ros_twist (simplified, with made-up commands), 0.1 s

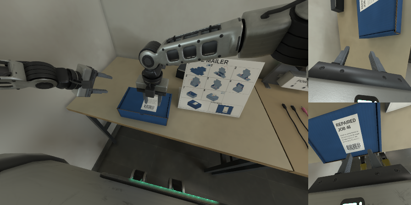R 392 80 937, 0 0 -100, -3 -100 0, 47. L 422 303 973, 67 -33 -67, -60 30 -74, 60. Base. Head 12 52. Camera 114 16 1292, 61 13 -78, 20 -98 0

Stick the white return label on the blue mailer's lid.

right_twist: {linear: {x: -0.004, y: -0.180, z: 0.131}, angular: {x: 0.00, y: -0.03, z: 0.00}}
right_gripper: {position: 0.055}
left_twist: {linear: {x: 0.000, y: 0.000, z: 0.000}, angular: {x: 0.00, y: 0.00, z: 0.00}}
left_gripper: {position: 0.060}
cmd_vel: {linear: {x: 0.000, y: 0.000}, angular: {z: 0.00}}
head: {pan: 0.00, tilt: 0.00}
